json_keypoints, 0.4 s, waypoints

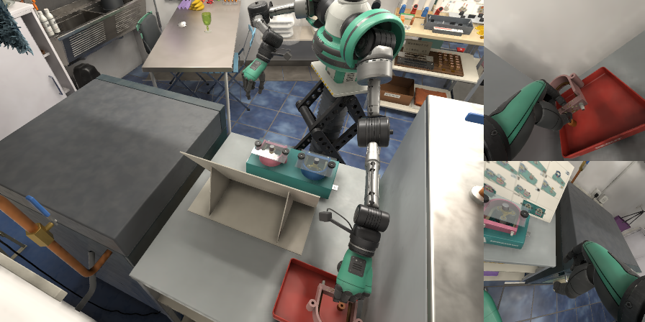R 386 62 191, 0 -1 -100, 87 50 0, 29, tips 15 16 125, 15 77 126, 6 44 74, -10 40 66, -21 39 59. L 333 840 82, 10 14 -98, -55 -82 -17, 3, tips 16 -34 124, 16 -58 125, 7 -46 63, -10 -43 56, -22 -41 51. Base. Camera 598 1019 834, -10 -67 -73, -98 18 -2
{"right": {"points": [385.8, 63.1, 311.4, 364.6, 49.7, 191.5, 407.2, 74.2, 191.3], "thumb": [14.9, 16.3, 124.5], "index": [15.1, 77.4, 125.5], "middle": [6.5, 43.5, 74.2], "ring": [-9.6, 40.0, 65.8], "little": [-21.0, 39.1, 59.4]}, "left": {"points": [320.6, 823.1, 200.6, 326.3, 830.9, 80.5, 338.8, 849.6, 84.4], "thumb": [15.6, -34.0, 124.2], "index": [15.8, -57.9, 125.5], "middle": [6.8, -45.6, 62.6], "ring": [-10.0, -43.0, 55.8], "little": [-21.7, -41.4, 51.1]}, "base": [0.0, 0.0, 0.000]}

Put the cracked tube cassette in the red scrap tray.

{"right": {"points": [385.5, 62.4, 311.6, 363.9, 49.0, 191.8, 406.7, 73.6, 191.5], "thumb": [15.0, 16.0, 124.5], "middle": [6.4, 43.5, 74.3], "ring": [-9.6, 40.0, 65.3], "little": [-20.8, 39.0, 59.5]}, "left": {"points": [345.4, 792.0, 159.9, 352.5, 801.9, 40.1, 363.5, 818.2, 43.8], "thumb": [17.1, -47.1, 120.2], "index": [17.7, -44.5, 120.8], "middle": [6.8, -44.8, 63.3], "ring": [-10.1, -42.8, 55.8], "little": [-21.1, -40.5, 52.0]}}
